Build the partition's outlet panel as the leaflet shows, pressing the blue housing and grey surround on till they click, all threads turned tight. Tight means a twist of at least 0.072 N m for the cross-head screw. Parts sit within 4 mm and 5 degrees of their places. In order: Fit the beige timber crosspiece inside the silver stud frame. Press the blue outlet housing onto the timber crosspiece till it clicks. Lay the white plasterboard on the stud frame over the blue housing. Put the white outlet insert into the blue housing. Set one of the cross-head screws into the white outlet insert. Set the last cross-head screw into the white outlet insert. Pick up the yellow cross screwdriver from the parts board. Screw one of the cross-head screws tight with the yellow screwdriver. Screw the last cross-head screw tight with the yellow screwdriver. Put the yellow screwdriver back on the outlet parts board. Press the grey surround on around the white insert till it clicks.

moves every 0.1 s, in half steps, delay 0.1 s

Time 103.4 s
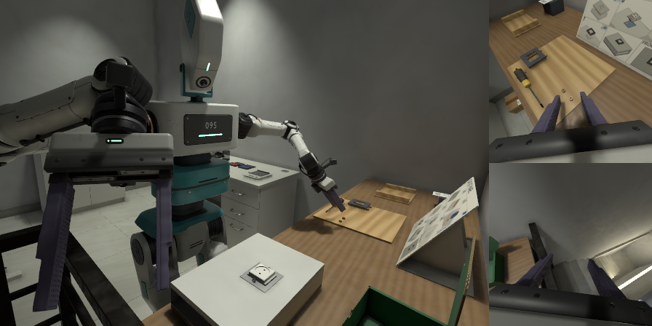C513 R473546294519576439405500470088e390520347 L612603500562576518529500404050e558527557

L538496622507452487500
L534500621509452490500
L531502617509454490500
L526508599508460492500
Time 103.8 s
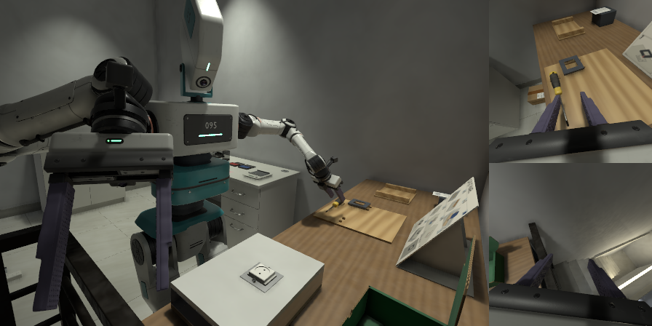C513 R473546294519576439405500470088e390520347 L620603527557569545562500421050e556525560

L519514575506470493500
L512516544503484497500
L505514520
hold
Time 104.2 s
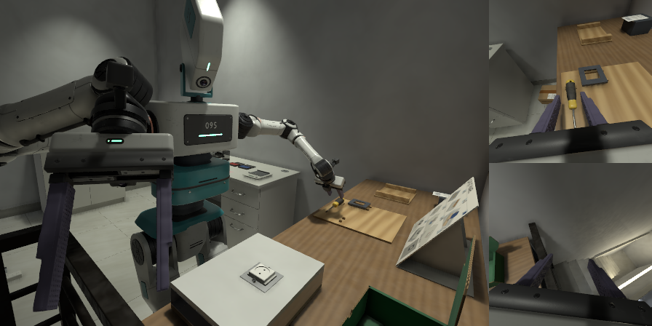C513 R473546294519576439405500470088e390520347 L624606542549566557576500435050e556526560

hold
hold
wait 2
L504512501502502500500
L508524502502504500500
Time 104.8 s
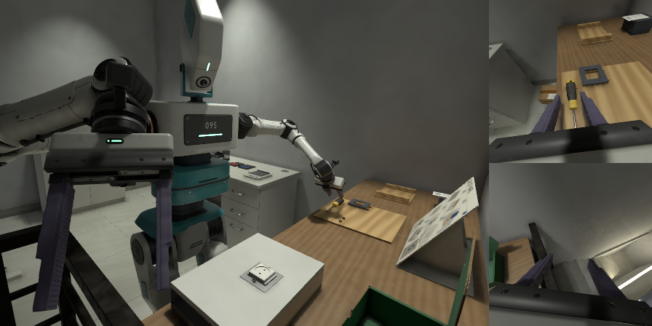C513 R473546294519576439405500470088e390520347 L624606542550566557575500434050e556526560

L506530499
L502528499
L500528500
L498528500
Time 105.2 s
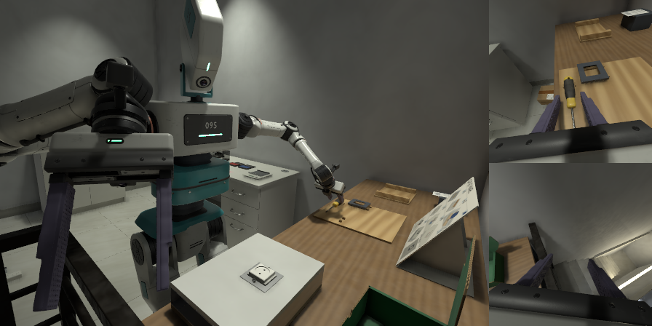C513 R473546294519576439405500470088e390520347 L625612542551565557574501433050e557528558

L498524500
L500518500
L500512500
L500508500e505494495
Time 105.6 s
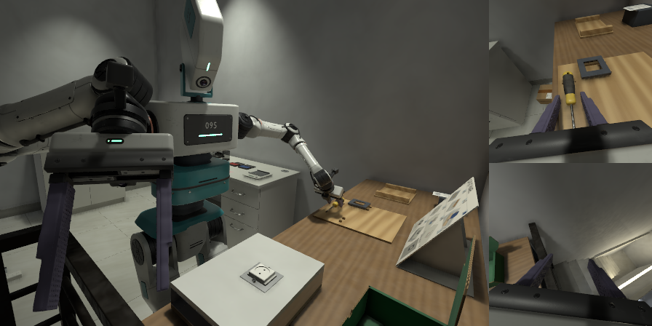C513 R473546294519576439405500470088e390520347 L625617542551565557574501433050e558531557

Le503496497
hold
L498502501500500500500
L500500500500500500460
